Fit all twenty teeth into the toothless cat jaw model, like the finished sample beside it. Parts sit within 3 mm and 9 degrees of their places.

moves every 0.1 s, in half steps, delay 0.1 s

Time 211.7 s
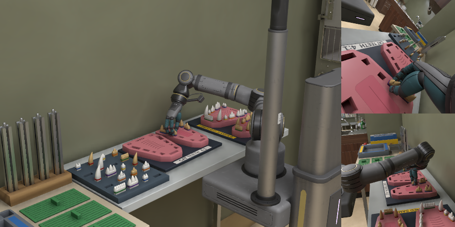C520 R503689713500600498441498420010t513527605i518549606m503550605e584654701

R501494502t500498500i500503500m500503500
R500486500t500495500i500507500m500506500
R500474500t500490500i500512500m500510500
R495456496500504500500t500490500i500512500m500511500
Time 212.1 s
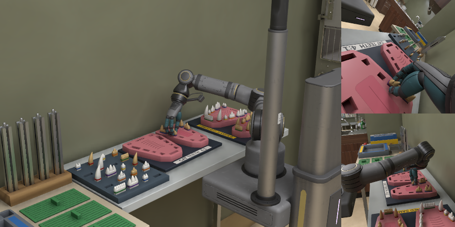C520 R503688713500600498441498420017t513524605i518553606m503554605e584653701

R489440493500512500500e502476499
R476446482500528500500e506480499
R460462470500544500500
R441482458500560500500
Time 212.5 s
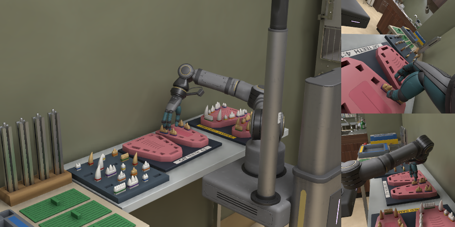C520 R501681712500600498437498423037t513515605i518565606m503564605e584650701

R425492446500570500500
R415498441500576500500e502462496
R410498436500578500500e493452495
R409500435500580500500e477438492
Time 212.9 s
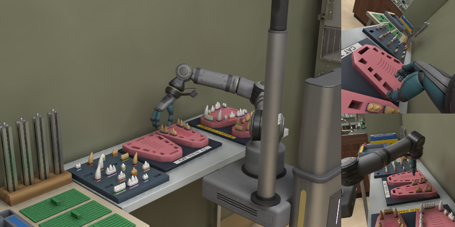C520 R491679705500600499415499448038t513514605i518565606m503565605e586646701

R408498433501580502500e461424488
R407500431501580502500
R408500433501578502500
R408500433501578502500
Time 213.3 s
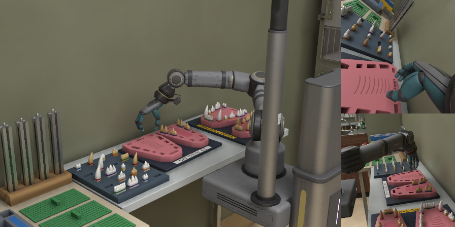C520 R478679696501600499401501487038t513514605i518565606m503565605e581636699

R408500433501578502500e395412450
R406498434501580502500e384428442
R407496436501580502500e376448437
R414494439502580503500e376464433
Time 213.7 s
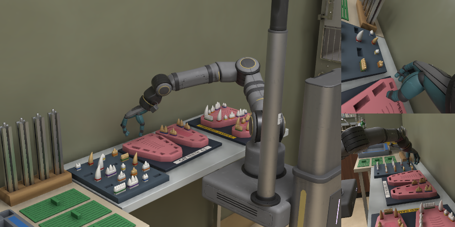C520 R464679685501600499404501527038t513514605i518565606m503565605e566622693

R423494447502574503500
R441494458502562503500
R458496471501546502500
R477498483501528502500
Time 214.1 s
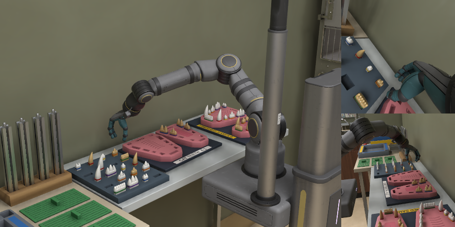C520 R451679677500600500422501562038t513514605i518565606m503565605e548617683

hold
hold
hold
R500498500
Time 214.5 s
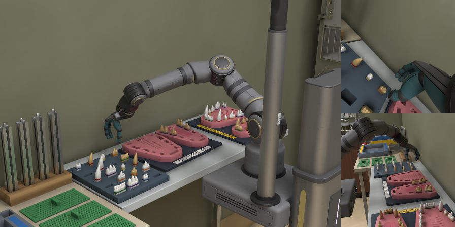C520 R448679675500600500430500571038t513514605i518565606m503565605e543618680

hold
R500502500t500504500i500496500m500497500
R500524500t500507500i500494500m501495500
R500550500500502500500i500494500
R502568499t500506500i500493500m500495500
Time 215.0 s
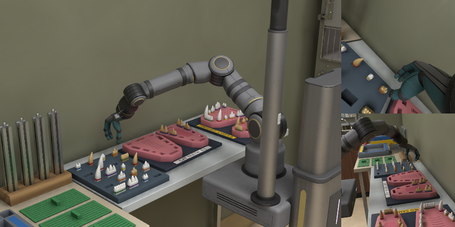C520 R448680675500600500430500571030t513518605i518561606m503561605e543618680

R502572499t500505500i500493500m500495500e484530509
R502556499t500505500i500493500m500495500
R501538502t500504500i500493500m500495500
Rt500505500i500493500m500495500
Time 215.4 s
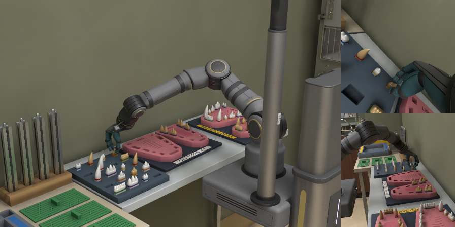C520 R448690674500600500430500572017t513524605i518553606m504556605e541621681

Rt500505500i500493500m500495500
Rt500505500i500493500m500495500
Rt500500499i499498499m500495500
Rt500500499i499498498m500495500
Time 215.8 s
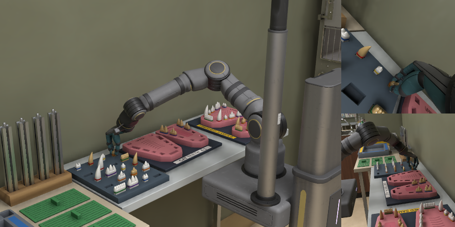C520 R448692675500600500430500572009t513527605i519548607m504550605e540622681

Rt500503499i499497498m500499500
Rt500509498i500492497m500500499
Rt501512497i500491498m500500499
R501496502
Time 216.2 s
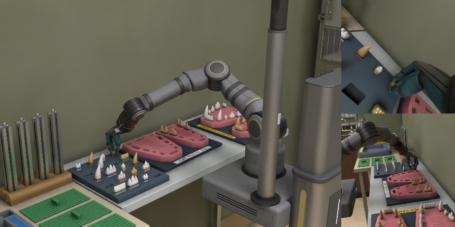C520 R448692675500600500430500572008t513527605i518547606m504549605e540623681

R503486501i499490497m500498499
R506468503500496500500t501509498m500497499
R519442512500488500500
R536418523500474500500
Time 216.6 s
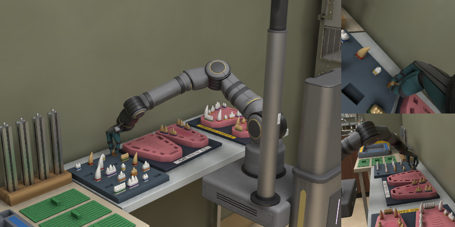C520 R448690675500600500430500571008t513527605i519547607m503549605e541622681

R565408541499458498500e605458534
R590412556499444498500e638468547
R611436572499436498500e659492556
R624460579500430500500e669518557
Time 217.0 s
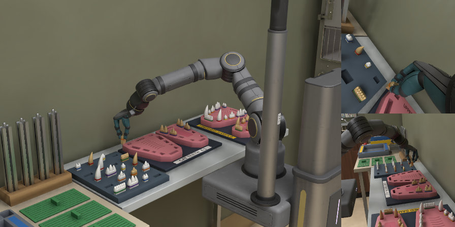C520 R458677680500600500416501555008t512527605i519546607m503549605e553616685

R631480584500428500500e667548554
R634488584499428503500e661574548
R635492586499428503500e651596538
R635496586498428501500e631606526
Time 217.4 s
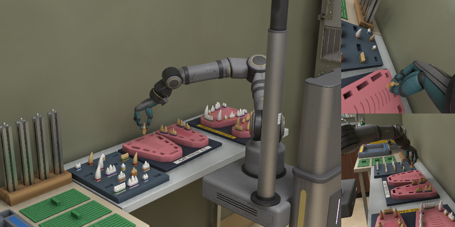C520 R477674692501600500402501521008t512527605i519546607m503549605e578620693

R635498586500428500500e610608515
R635500586500426500500e586600506
R634502584500426500500t503510497i499492497m500498499e569590499
R633510583498426501500e549578497
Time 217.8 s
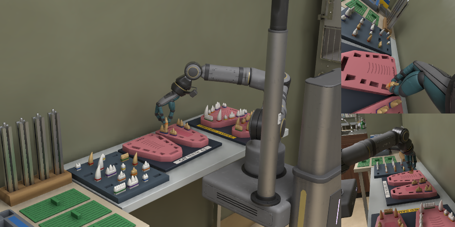C520 R497673705500600500401500484008t512527605i519546607m503549605e597636696

R626530578497428499500e533572497
R613550569497432499500
R588558553499444498500
R563554537499458498500
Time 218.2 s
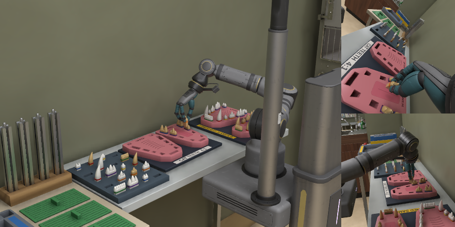C520 R516677717500600500413500450008t513527605i519546606m503549605e604647696

R536536523499474498500
R519520512
hold
hold
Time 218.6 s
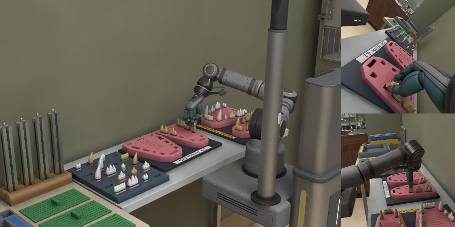C520 R522683721500600500422500438008t513527605i519546606m503549605e604651696

hold
hold
R497502499502508499500
R496504498502520499500
R496506498502526499500
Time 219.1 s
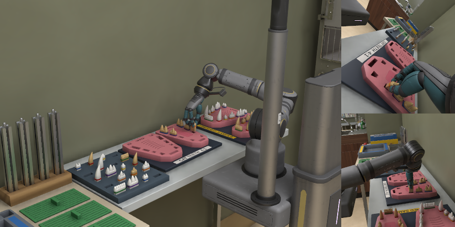C520 R522683721500600500421500439008t513527605i519546606m503549605e604651696

R496510498502522499500
R497512499
R500514500
R500514500
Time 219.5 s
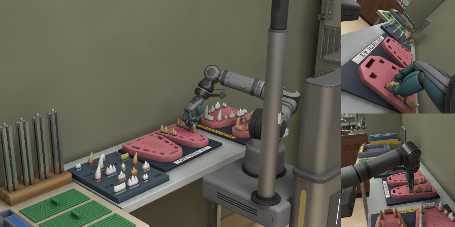C520 R522685720501600501415501448008t513527605i519546606m503549605e607651695

R500514500t503511497
R500514500
R500514500
R500514500e500512500
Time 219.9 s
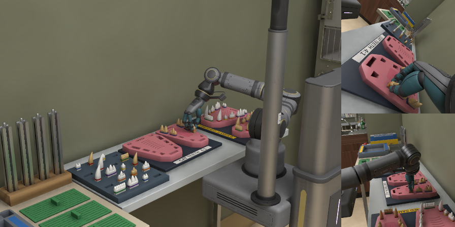C520 R522687720501600501415501448008t513527605i519546606m503549605e607652694

R500514500
R500512500
R500508500
hold
